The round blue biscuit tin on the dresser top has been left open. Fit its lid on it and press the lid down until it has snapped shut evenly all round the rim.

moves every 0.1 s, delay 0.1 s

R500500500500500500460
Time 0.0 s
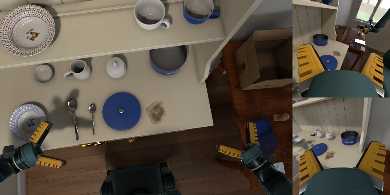C579 R574693257442512580581500559087e586608195 L436679250590507542543494410087e401607181

R493503505499499499460
R482508514497499497460
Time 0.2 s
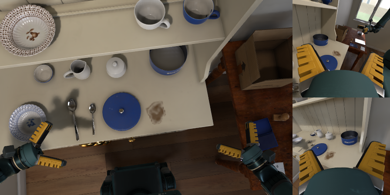C579 R574694257442512580581500559087e586608195 L436679250590507542543494410087e401607181

R470513523495498496461
R462517528494498495500
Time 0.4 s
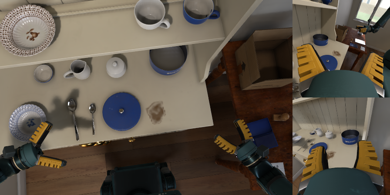C579 R569696261441516579580500560052e586608196 L436679250590507542543494410087e401607181

R458519530494498495500
R457519528494498495500
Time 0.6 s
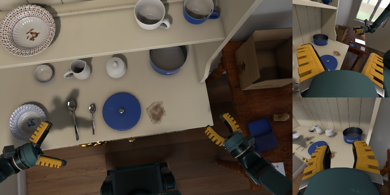C579 R560700267440522577579499561045e585609200 L436679250590507542543494410087e401607181

R456520525494498495500
R454521522494498495500
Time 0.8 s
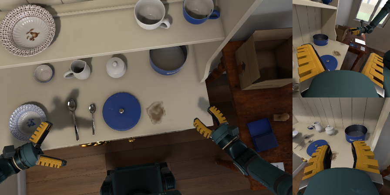C579 R551704273440527575578499563045e584611206 L436679250590507542543494410087e401607181

R451521518494498495500
R450521513494498494500
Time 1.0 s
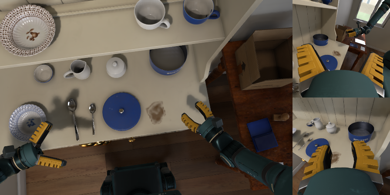C579 R541708278440532573577499564045e583613212 L436679250590507542543494410087e401607181

R449522508494498494500
R450522504494498495500
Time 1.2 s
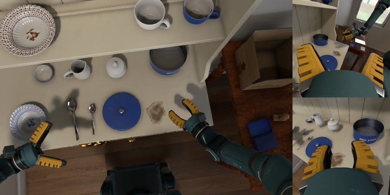C579 R530713280440538570576499565045e580615219 L436679250590507542543494410087e401607181

R449523499494498495500
R451522496494498495500
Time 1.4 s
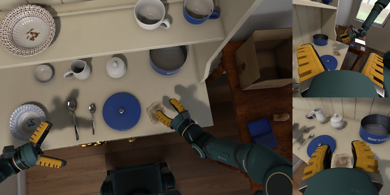C579 R519718281440543568575499567045e575618226 L436679250590507542543494410087e401607181

R449522493494498495500
R450522492494498495500
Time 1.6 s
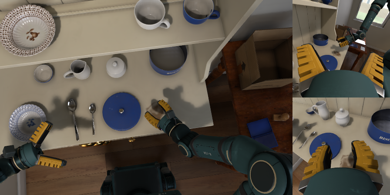C579 R509722280441548565574499568045e569620233 L436679250590507542543494410087e401607181

R453521492494498495500
R460518494495499495500
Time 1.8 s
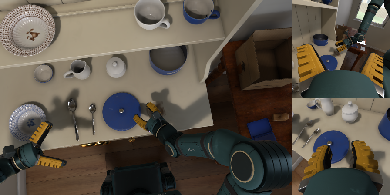C579 R498727278441553561572500569045e560623239 L436679250590507542543494410087e401607181

R467514495495499495500
R473512495495498496500e458498504
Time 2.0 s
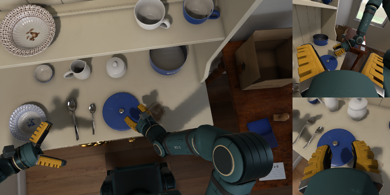C579 R490731277443557559572500570045e552625243 L436679250590507542543494410087e401607181

R482508497497499498500e463495499
Re481497498
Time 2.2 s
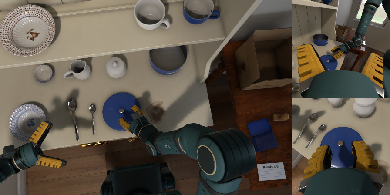C579 R484733276444561556571500571045e543625244 L436679250590507542543494410087e401607181

hold
R501499500500500500500
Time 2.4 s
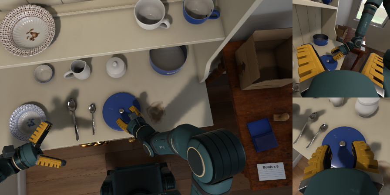C579 R483734276444561556571500570045e538624243 L436679250590507542543494410087e401607181

R500500500
R495505504
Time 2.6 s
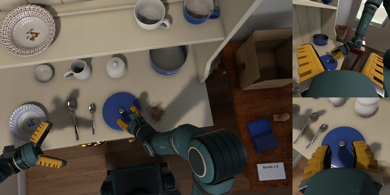C579 R483734276444561556571500571045e538624243 L436679250590507542543494410087e401607181

R489513511
R485520516e480518513
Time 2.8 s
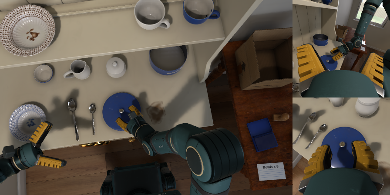C579 R482735277444561556571500571045e537625244 L436679250590507542543494410087e401607181

R484524516e478521514
R487523513e482521513
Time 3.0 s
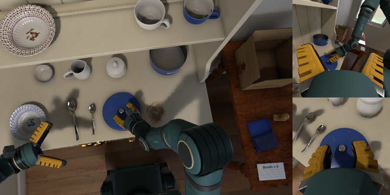C579 R479740281444561556571500571045e533629247 L436679250590507542543494410087e401607181

R491520509e488519511
R495515506
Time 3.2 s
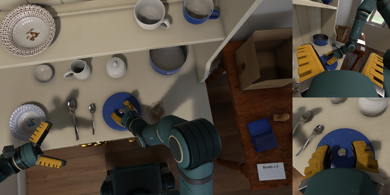C579 R476745283444561556571500571045e529634250 L436679250590507542543494410087e401607181

R498511503
R499506501
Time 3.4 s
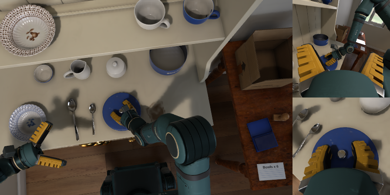C579 R475748284444561556571500571045e528637252 L436679250590507542543494410087e401607181

R500503500500500500460
R500503500499500499490
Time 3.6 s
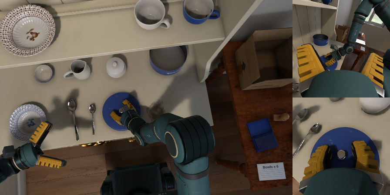C579 R475748284444561556571500571045e527638252 L436679250590507542543494410087e401607181

R500502500499500499490
R500502499500500500490
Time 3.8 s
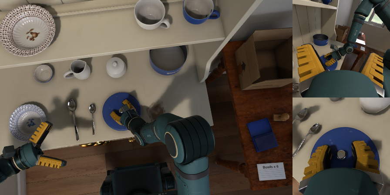C579 R475748284444561556571500571045e527638252 L436679250590507542543494410087e401607181

R500503499500500500490
R501503500500500500463
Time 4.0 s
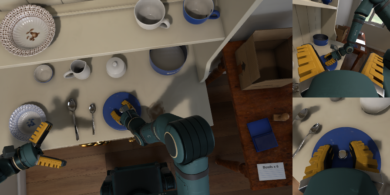C579 R475748284444561556571500571037e527638252 L436679250590507542543494410087e401607181

hold
hold
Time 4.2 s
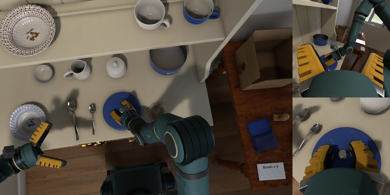C579 R475748284444560556571500571037e527638252 L436679250590507542543494410087e401607181

R501503500499500499500
hold
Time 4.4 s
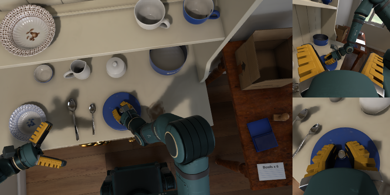C579 R475748285444560556571500571018e527638252 L436679250590507542543494410087e401607181

hold
hold
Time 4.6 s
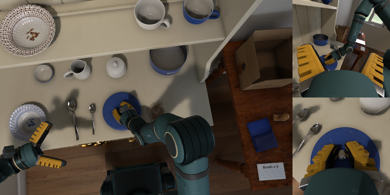C579 R475748285444561556571500571017e527638252 L436679250590507542543494410087e401607181

R500493499
R500482499e498481489
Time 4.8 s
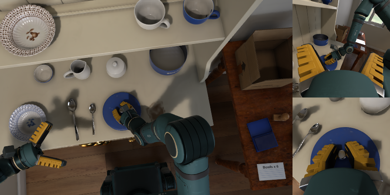C579 R475748284444561556571500571017e527638252 L436679250590507542543494410087e401607181

R501467501500503500500e482465475
R504459504500507500500e470457463
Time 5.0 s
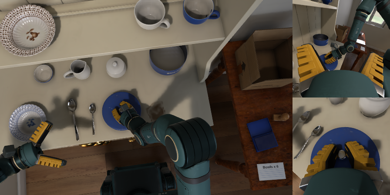C579 R475743284444561556571500570017e527634250 L436679250590507542543494410087e401607181

R509456512500509500500e480459462
R517459521500510500500e496468468
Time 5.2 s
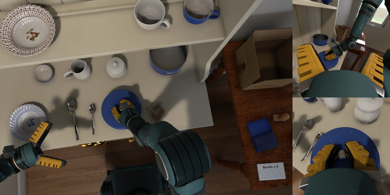C579 R476734286448561559575500566017e521625243 L436679250590507542543494410087e401607181

R526469530500510500500e500479479
R531481536500510500500e496491489
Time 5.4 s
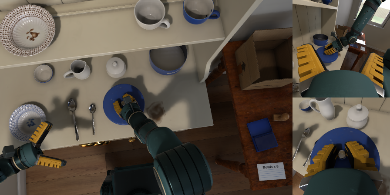C579 R480726291452561563580501560017e520618236 L436679250590507542543494410087e401607181

R532491539501510500500e493501499
R533497540501510500500e499507506
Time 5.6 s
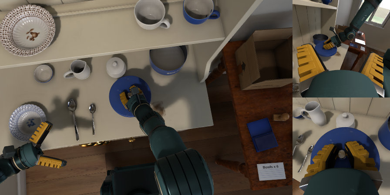C579 R487723299457561566584501555017e519616233 L436679250590507542543494410087e401607181

R534499540500510500500e508509511
R535500539500510500500e513510514
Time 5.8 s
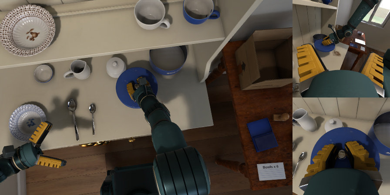C579 R494722308462561569588500548017e519617234 L436679250590507542543494410087e401607181

R535500540500510499500e514511515
R533500540500510499500
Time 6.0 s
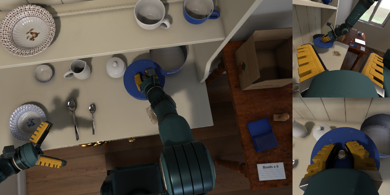C579 R502722316467561572591500542017e522619237 L436679250590507542543494410087e401607181

R533501539500510500500
R533502538500510500500e504516514
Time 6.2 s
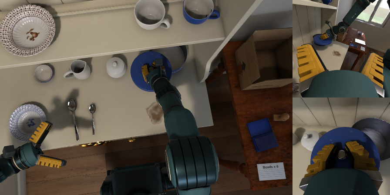C579 R509722325473562574594500535017e525622241 L436679250590507542543494410087e401607181

R531503536500510500500e501518514
R528505533501509500500e502518514
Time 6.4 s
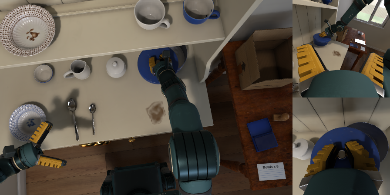C579 R516723333478562576596500528017e527625244 L436679250590507542543494410087e401607181

R523506527501508500500e498518512
R518507520500507500500e493516510
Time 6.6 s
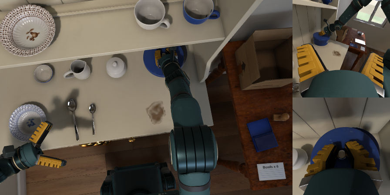C579 R522724340483561577598500522017e527629247 L436679250590507542543494410087e401607181

R512507515500505500500e496513508
R509505510
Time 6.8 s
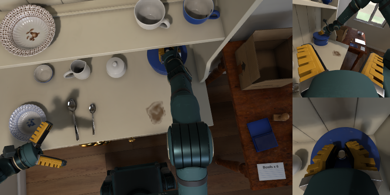C579 R525726344486561578599500517017e526633249 L436679250590507542543494410087e401607181

R505504505500501500500
hold
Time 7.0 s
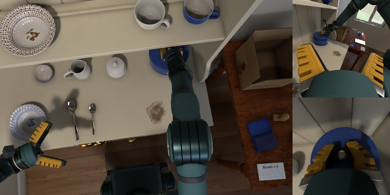C579 R527727346487561578599500516017e527635250 L436679250590507542543494410087e401607181

hold
hold
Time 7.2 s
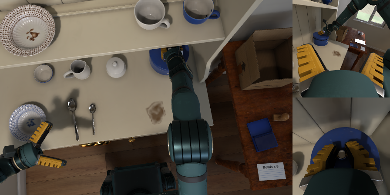C579 R527727346487561578599500516017e527635251 L436679250590507542543494410087e401607181

R500503499504500500500
R500507498507500501500
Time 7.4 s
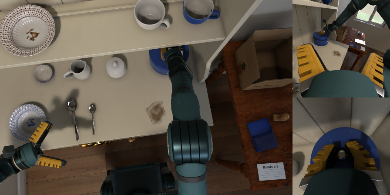C579 R527727346487561578599500516017e527635251 L436679250590507542543494410087e401607181

R499509499506500501500
R500509500504500500500
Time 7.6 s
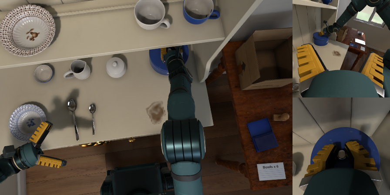C579 R527729346487556582599500516017e524637251 L436679250590507542543494410087e401607181

R500507499
R500505496
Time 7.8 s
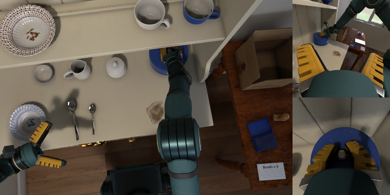C579 R527731346487554583599500516017e522639252 L436679250590507542543494410087e401607181

R501502494
R501502492
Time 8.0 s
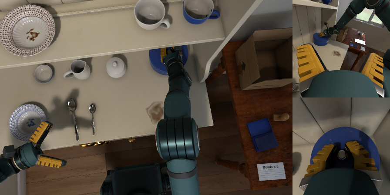C579 R527732345487554583599500516017e521640252 L436679250590507542543494410087e401607181

R501501494
hold
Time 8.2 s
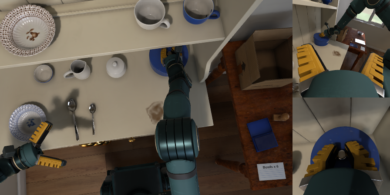C579 R527732343487554583599500516017e521639252 L436679250590507542543494410087e401607181

hold
R500500503
R499499506
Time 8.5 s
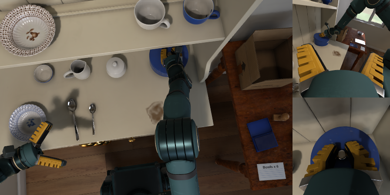C579 R527732343487554583599500516017e521639252 L436679250590507542543494410087e401607181

R498501506497500499500
R498503504494500499500
